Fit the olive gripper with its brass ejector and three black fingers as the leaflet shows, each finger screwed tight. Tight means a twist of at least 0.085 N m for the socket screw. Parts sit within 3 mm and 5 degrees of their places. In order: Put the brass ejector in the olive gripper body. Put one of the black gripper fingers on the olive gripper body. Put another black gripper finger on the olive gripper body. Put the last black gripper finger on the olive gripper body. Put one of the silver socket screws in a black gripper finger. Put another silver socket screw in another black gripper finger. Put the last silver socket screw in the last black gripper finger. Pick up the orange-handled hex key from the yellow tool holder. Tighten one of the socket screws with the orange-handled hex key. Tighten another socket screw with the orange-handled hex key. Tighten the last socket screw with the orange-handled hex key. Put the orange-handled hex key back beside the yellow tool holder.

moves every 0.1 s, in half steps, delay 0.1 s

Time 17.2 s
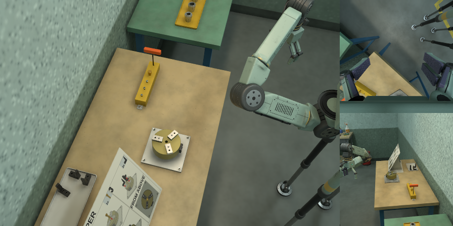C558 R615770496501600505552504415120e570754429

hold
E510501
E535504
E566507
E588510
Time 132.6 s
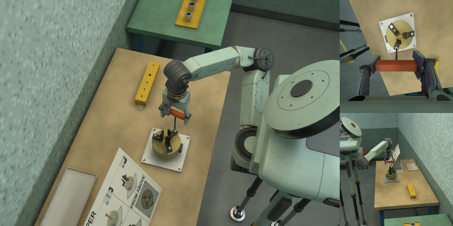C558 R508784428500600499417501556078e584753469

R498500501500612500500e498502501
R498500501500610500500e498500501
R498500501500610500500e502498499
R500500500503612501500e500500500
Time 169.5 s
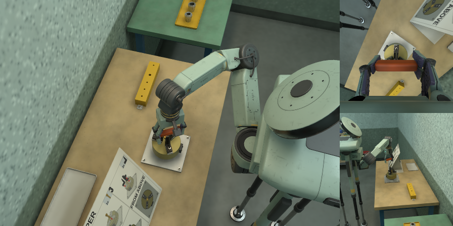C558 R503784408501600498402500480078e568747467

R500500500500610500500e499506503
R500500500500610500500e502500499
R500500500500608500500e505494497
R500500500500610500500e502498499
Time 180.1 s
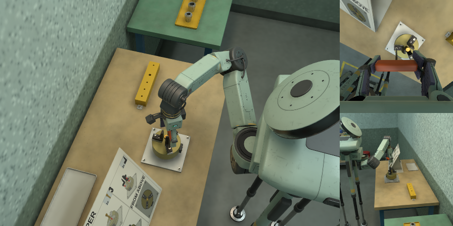C558 R503783408498600499462500593078e560757470

R500500500500390500500e504496500
R500500500500392500500e496502500
R500500500500390500500e496502500
R500500500500390500500e497498499
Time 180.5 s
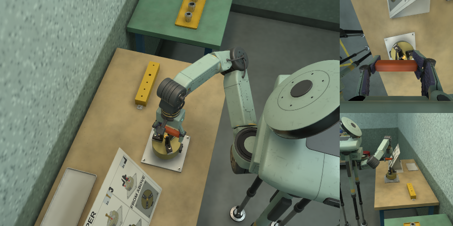C558 R503783408499600497407500536078e561756470

R502498499500388500500e501492497
R502500499500390500500e493500499
R500500500500390500500e491504500
R498500501500390500500e496498500
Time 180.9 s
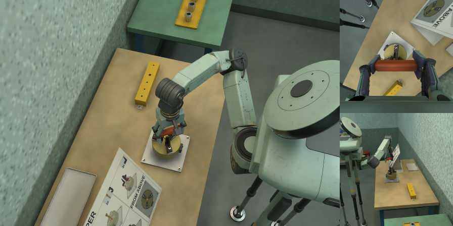C558 R503783408501600498410500457078e560756470

R500500500500388500500e501492497
R502500499500390500500e497498499
R501500502500396500500e497500499
R499500503500416500500e492506502
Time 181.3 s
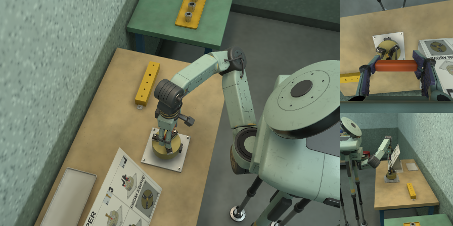C558 R503783408503600499470500404078e559756470

R500500500500444500500e496502500
R499502498500472500500e508490498
R500504500e516484496
R500506500e511492499
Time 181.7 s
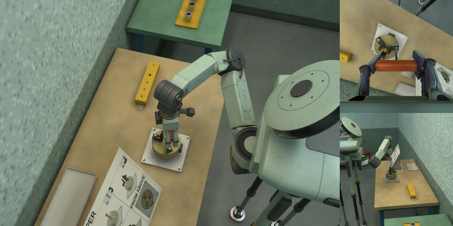C558 R503783408503600500516500401078e558755470

R500508500
R500506500
hold
hold
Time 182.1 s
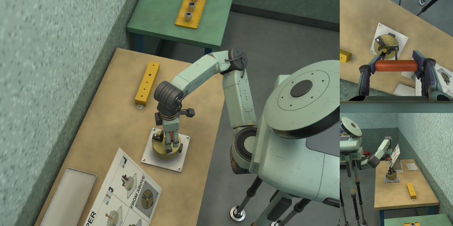C558 R503785408503600500516500401078e560755469

R500500500500544500500
R500500500500588500500e550446479
R500500500500604500500e543458483
R500500500500606500500e523482492
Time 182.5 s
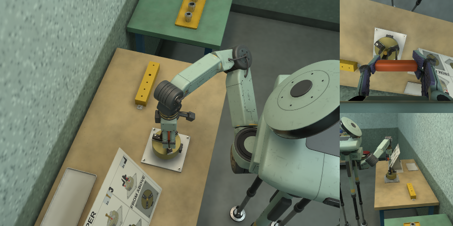C558 R503785408503600499484500401078e565749468

R500500500500606500500e509498500
R500500500500608500500e500508504
R499500498500606500500e505502502
R499500498500608500500e506498499
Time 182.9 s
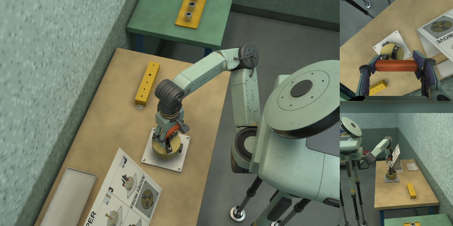C558 R503785408501600498413500450078e568748467

R500500500500608500500e504504503
R500500500500606500500e498510505
R500500500500608500500e504504503
R500500500500604500500e506498499
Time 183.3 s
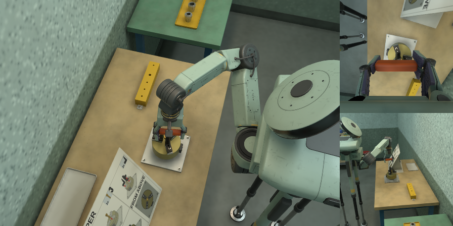C558 R503785408500600497402500518078e569748467

R500500500501606502500e503500501
R500500500500606500500e496504502
R498500501500608500500e495504503
R498500501500606500500e499498498
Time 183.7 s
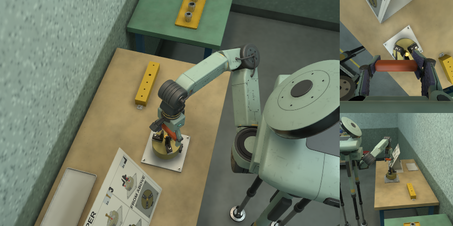C558 R503785408498600499452500588078e569748467

R500500500500608500500e501496497
R500500500501608502500e497500499
R500500500500606500500e491502500
R498500501500606500500e498494496
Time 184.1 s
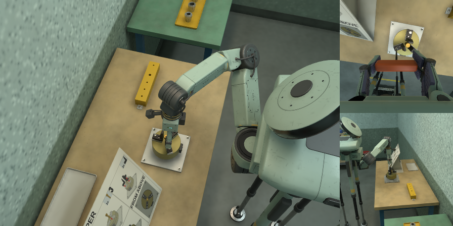C558 R503785408497600501521500598078e569748467

R500500500500606500500e498492496
R500500500500604500500e495498498
R500500500500608500500e491502500
R500500500500606500500e495498498
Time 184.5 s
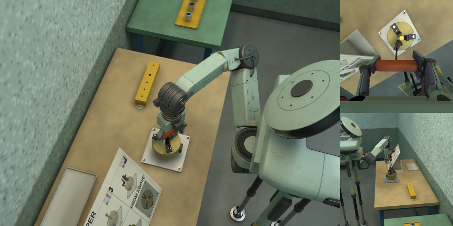C558 R503785408499600502589500547078e567747466

R500500500500610500500e496496497
R500500500500602500500e503492496
R500500500500568500500
R500500500500528500500
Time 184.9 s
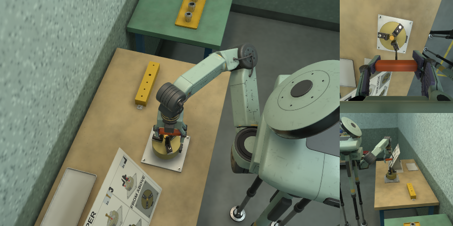C558 R503785408500600503598500481078e567746466

hold
R498500501500506500500
hold
R500494500500496500500e493508504
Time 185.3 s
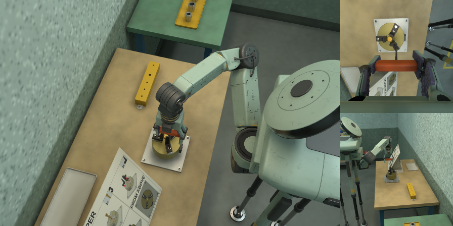C558 R503785408501600503596500471078e568745465

R498486501500486500500e487512505
R494474501500474500500e479508503
R480466502501466502500
R450476509500460500500
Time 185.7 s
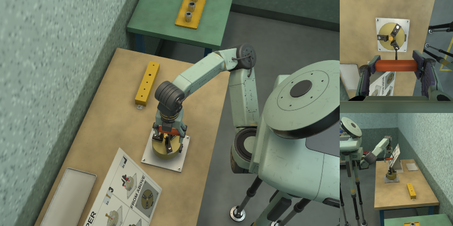C558 R502782408501600502598500480078e565747466

R426486523500460500500
R437494548500460500500
R466498567501460502500
R488500557501462502500e517520514
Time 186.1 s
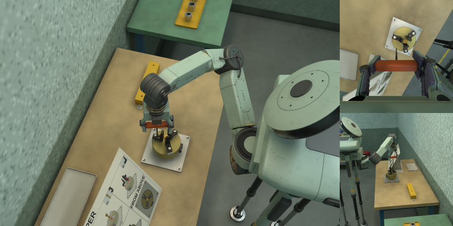C558 R490779414501600502600499510078e555750466

R497500536501458502500e523500505
R500500516503434501500e517496502
R501500506501406502500e512498500
R501500502500392500500e507500501
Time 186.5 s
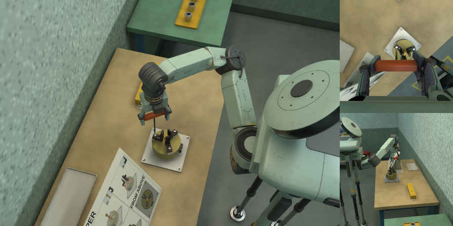C558 R489778422499600502589500545078e558753468

R500500500500392500500e502506504
R500500500500392500500e500508504
R500500500500390500500e504504503
R502500499500392500500e504500500
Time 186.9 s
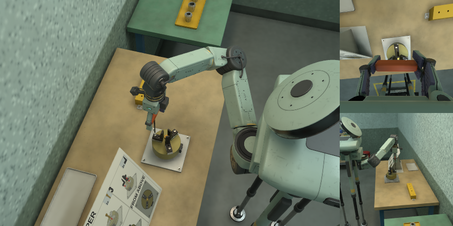C558 R489779423497600501528500596078e558754469

R502500499500392500500e498504501
R500498500500390500500e496506502
R500498500500390500500e498502501
R500500500500390500500e500498500
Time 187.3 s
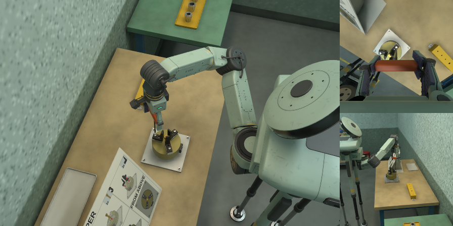C558 R489778422498600499450500587078e558755469

R500500500500392500500e504492498
R500500500500392500500e499496498
R500500500500390500500e495500498
R500500500500390500500e496498497
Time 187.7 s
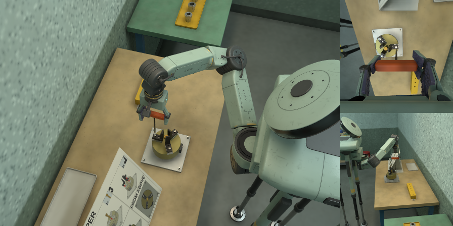C558 R489778422499600497403500523078e558754469

R500500500500390500500e496496497
R500500500500390500500e493500499
R500500500500390500500e493502499
R500500500500390500500e496498497
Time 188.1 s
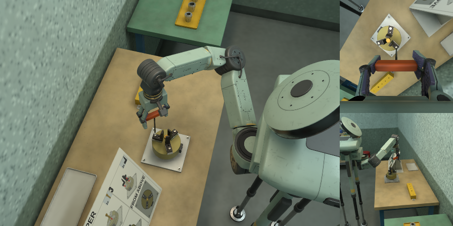C558 R489778422502600497417500445078e557754469

R500498500500388500500e498494496
R500498500501392502500e495498498
R500500500501400502500e497500499
R500502500500436500500
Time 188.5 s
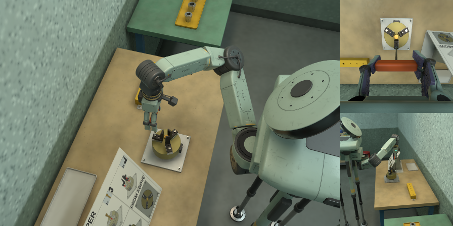C558 R489778422503600499483500401078e556754468

R500500500
Re502496499
R500500500500500500500
hold
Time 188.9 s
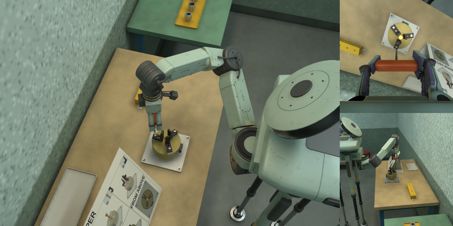C558 R489778422503600500512500401078e556754468

R500500500
hold
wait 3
R500508500
R500516500500498500500
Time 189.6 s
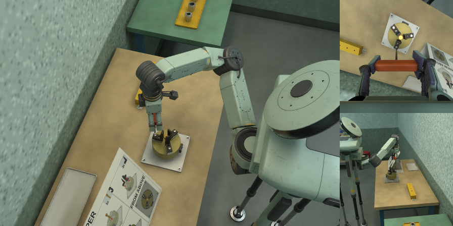C558 R489779422503600500512500401078e556754468

R500520500
R500516500
R501510502
R501506502
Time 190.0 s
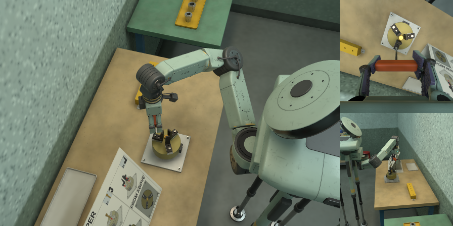C558 R489782422503600500513500401078e556756469

R500508500
R500508500
R500506500
hold
